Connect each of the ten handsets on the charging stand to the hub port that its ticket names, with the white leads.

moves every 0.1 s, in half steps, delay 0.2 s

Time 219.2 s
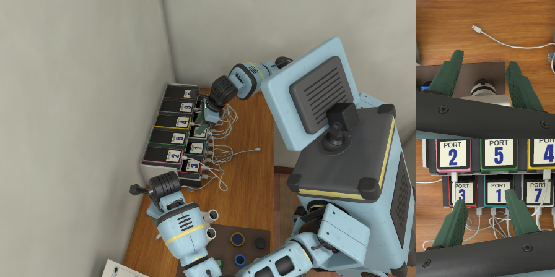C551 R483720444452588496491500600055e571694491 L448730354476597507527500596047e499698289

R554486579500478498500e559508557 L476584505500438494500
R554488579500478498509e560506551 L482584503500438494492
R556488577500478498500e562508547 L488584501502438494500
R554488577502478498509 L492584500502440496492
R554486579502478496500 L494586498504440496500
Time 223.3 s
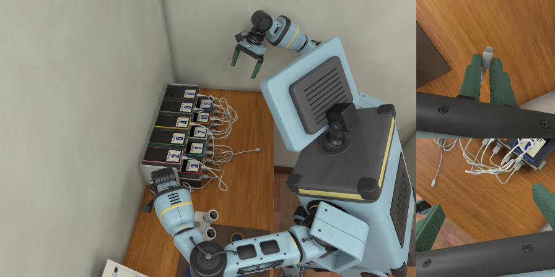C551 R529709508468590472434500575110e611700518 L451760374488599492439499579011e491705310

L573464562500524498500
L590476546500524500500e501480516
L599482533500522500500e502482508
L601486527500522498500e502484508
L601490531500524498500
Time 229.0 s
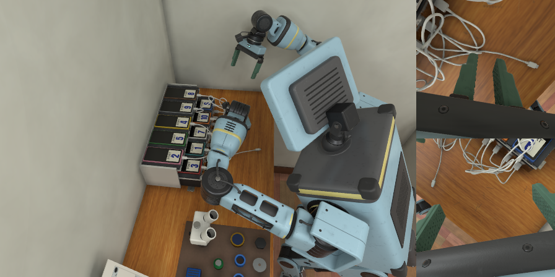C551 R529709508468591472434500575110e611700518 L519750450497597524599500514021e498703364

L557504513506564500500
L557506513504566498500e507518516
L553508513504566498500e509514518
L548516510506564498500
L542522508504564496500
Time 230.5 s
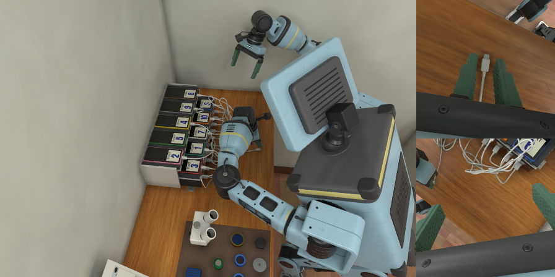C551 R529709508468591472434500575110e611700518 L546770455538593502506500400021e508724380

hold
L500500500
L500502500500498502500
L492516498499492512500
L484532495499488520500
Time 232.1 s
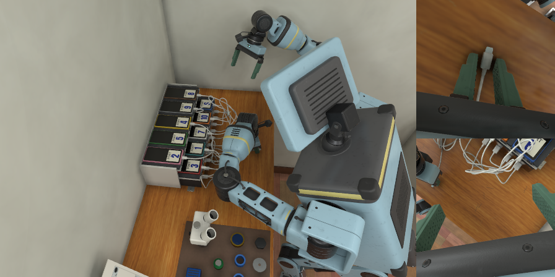C551 R529709508468591472434500575110e611700518 L544780454526597503513500401012e507726379

L502502504500498500500
L507480518502480500500
L512456533502462500500
L510444539500448500500e509464516
L500448534500440500500e505462512
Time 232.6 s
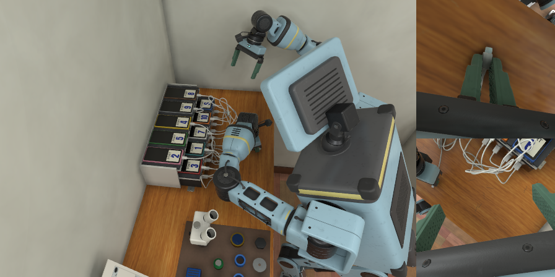C551 R529709508468591472434500575110e611700518 L544777456525597506524500403011e508724380

L485452521500438498500e494464498
L470454509500436498500
L458454498500436500500
L450454490500436500500
L445456485500436500500
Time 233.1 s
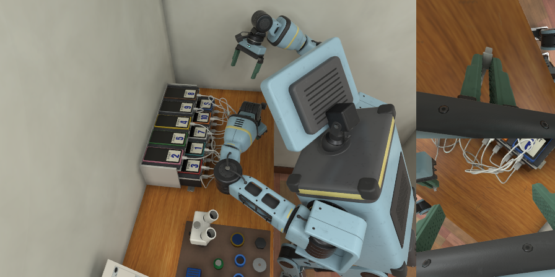C551 R529709508468591472434500575110e611700518 L541764462518597519572500431011e506714379

L441460483500436500500
L439464479500436500500e481464469
L439468477500438500500
L437470475500436500500
L437476473498438500500
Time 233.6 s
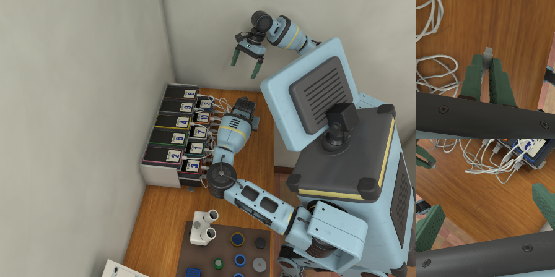C551 R529709508468591472434500575110e611700518 L525752458503597526599500485011e500706370

L435476471500438500500
L433476471500436500500e489476473
L433478473500436500500e493476476
L433484477500436500500e497478484
L431492479500436500500
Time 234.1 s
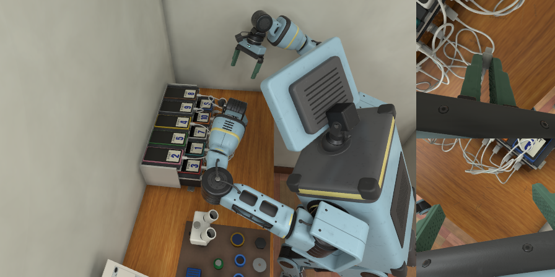C551 R529709508468591472434500575110e611700518 L508745450489597523590500544011e497700362

L429494481500436500500
L429502483500438500500
L429504487500438500500
L428506489500438500500
L430504489500442502500e509494518
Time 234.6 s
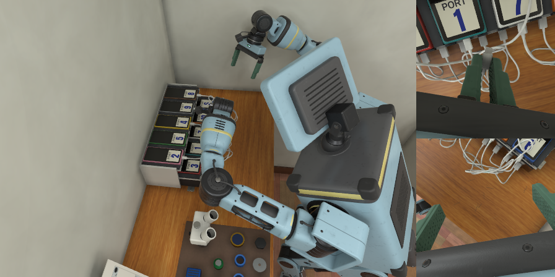C551 R529709508468591472434500575110e611700518 L489744444478597513549500587011e497699362

L440504495500462502500
L454504502500484502500
L474504501
L492500500500500500500
hold
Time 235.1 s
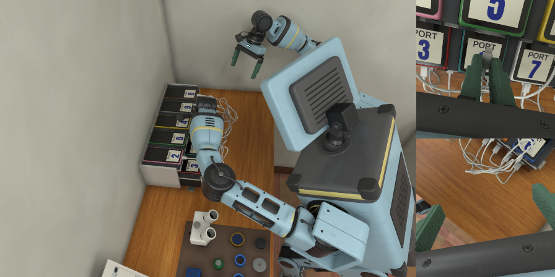C551 R529709508468591472434500575110e611700518 L473745443474597504515500599011e499699365

hold
L494502502
L488504501
L488502501
L488500501
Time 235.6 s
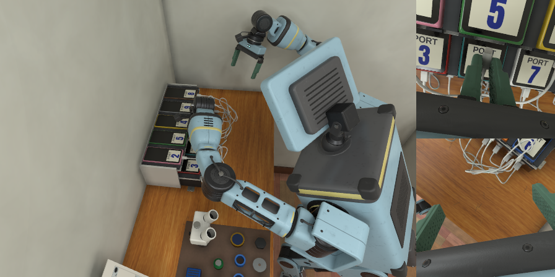C551 R529709508468591472434500575110e611700518 L472745443475597504515500599011e499699366

L486500503
L482500503
L478500503
L474500503
hold
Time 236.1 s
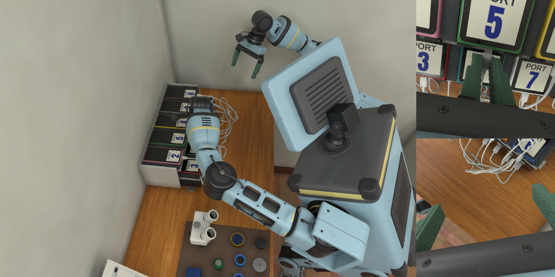C551 R529709508468591472434500575110e611700518 L470746443476597503516500599011e500700368

hold
hold
L490500502
L496502500502500504510
L498502500502500504507
hold
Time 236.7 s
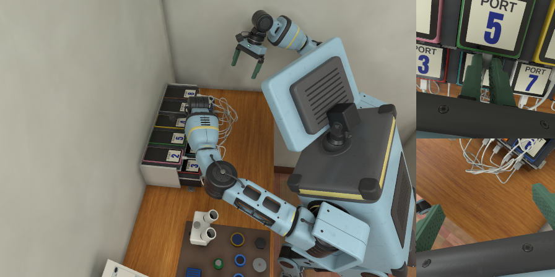C551 R529709508468591472434500575110e611700518 L469746443476597503515500599011e500700367

hold
L500494500
L504470498
L512444499500500500510
L524430503500502500500
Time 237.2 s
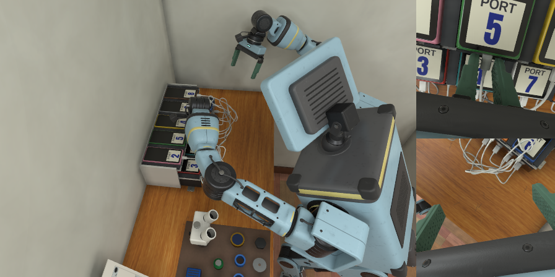C551 R529709508468591472434500575110e611700518 L468745443474597504515500599018e500699367

L538426510500504500521e518456509
L557436515500508498500e518458509
L573450517500510498519
L581462518500510498500
L585468518498510500519
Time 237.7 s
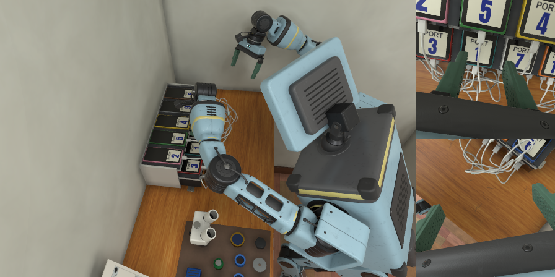C551 R529709508468591472434500575110e611700518 L479727446475597505520500598051e504689369

L587472520498510500500
L589472522500508498519
L589472522500508498500e529474523
L587472520500510498519
L587472520500510498500
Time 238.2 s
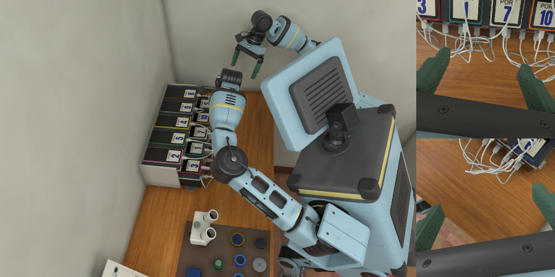C551 R529709508468591472434500575110e611700518 L503718451476597507528500596094e510683374

L581474518500510500500
L551484512
hold
hold
hold
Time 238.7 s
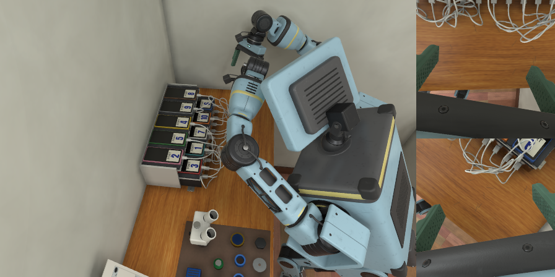C551 R529709508468591472434500575110e611700518 L521712455477597509535500594110e516679379

hold
hold
L488542497500496502483
L474584499502490504465
L466598504502488504500e474546497
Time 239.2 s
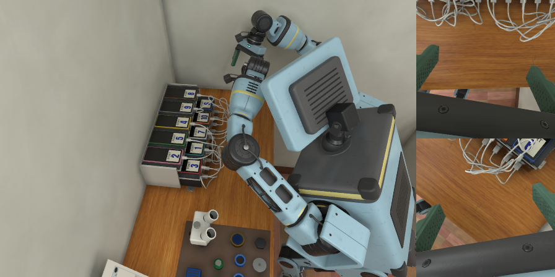C551 R529709508468591472434500575110e611700518 L521713455477597509535500594110e515681379

L463594510502488504463e484540503
L457586520502486504500e493542514
L451580530502486506474e503546524
L444578531502488506500e507542524
L439574527502488506481
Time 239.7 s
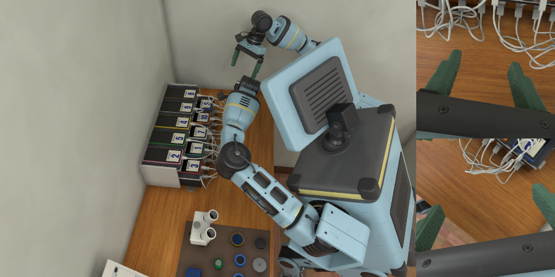C551 R529709508468591472434500575110e611700518 L510738458472596507523500597050e511694381

L433568517502488506500
L436560507502490506500
L458534500
hold
hold
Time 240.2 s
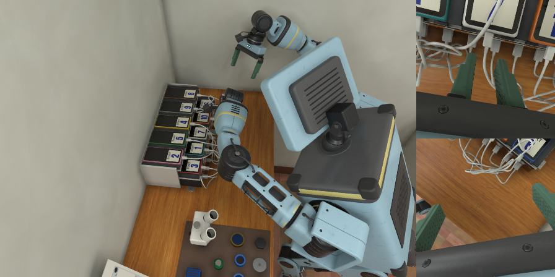C551 R529709508468591472434500575110e611700518 L494757463466594504512500599024e512704384

hold
hold
hold
L494508502500498500500
L490514504500498500497
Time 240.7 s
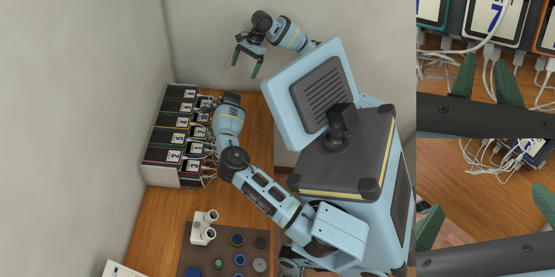C551 R529709508468591472434500575110e611700518 L493757463466594504512500599024e512703384

L490518504
L490514502
L494510502
hold
L500500500
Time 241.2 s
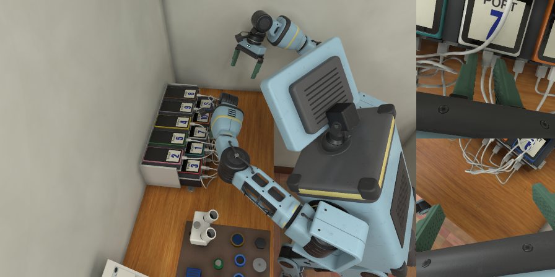C551 R529709508468591472434500575110e611700518 L491760464466594504511500599021e512706385

L500498500500500500479
hold
L500500500
hold
hold
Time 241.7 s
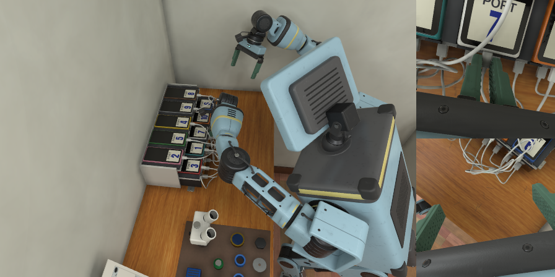C551 R529709508468591472434500575110e611700518 L491760464466594504512500599011e512706385

L500500500500504500500
L500500498500506500500
L498500500500506500500
L494500500
L490500502
L486500501
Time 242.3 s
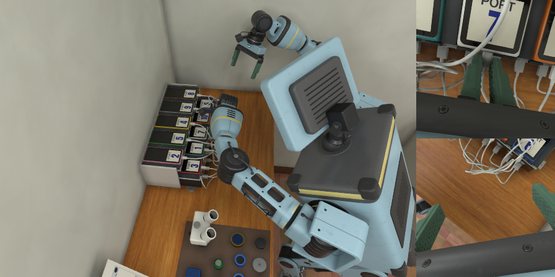C551 R529709508468591472434500575110e611700518 L491760464467594505515500599011e512706384

L484500503
hold
hold
L492500502
L496500500502500504510
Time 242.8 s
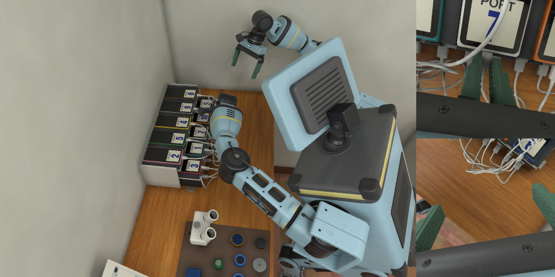C551 R529709508468591472434500575110e611700518 L491760464468595505515500599011e512706385

L498500500502500502507
hold
hold
L502496500
L506472498
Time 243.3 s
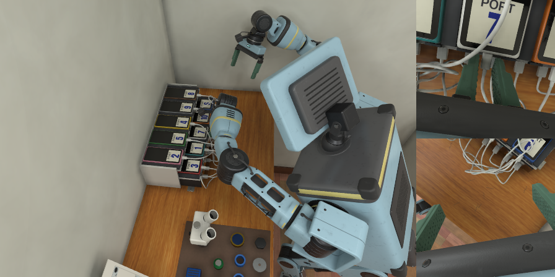C551 R529709508468591472434500575110e611700518 L490760464467594505515500599018e511706384

L514444497500500500522e502462498
L525432485500500502500
L535434474500500502540
L548448458500498502536
L563464447500498502540e480464463
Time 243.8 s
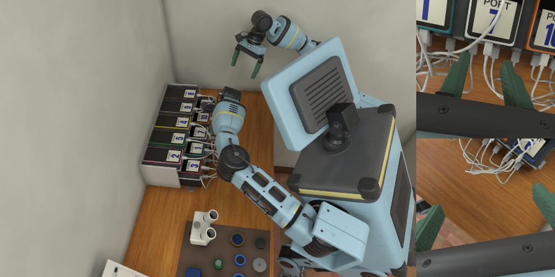C551 R529709508468591472434500575110e611700518 L496747461466594506515500599053e510697381

L569474443500500502540e482464461
L565476445500500502528
L542486464498500502500
hold
hold
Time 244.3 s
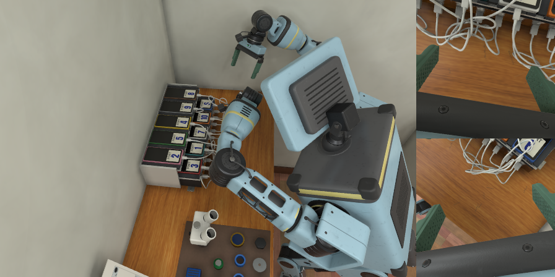C551 R529709508468591472434500575110e611700518 L511739447463593506515500599110e506689372

hold
L500500500
hold
hold
hold
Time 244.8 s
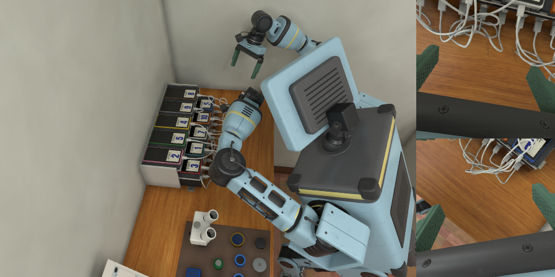C551 R529709508468591472434500575110e611700518 L511739447463593505515500599110e506690372

hold
hold
hold
hold
hold
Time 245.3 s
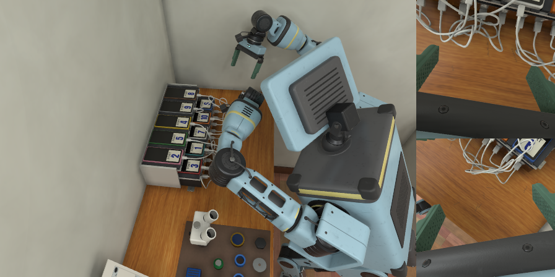C551 R529709508468591472434500575110e611700518 L511739448463593505515500599110e506690373

done
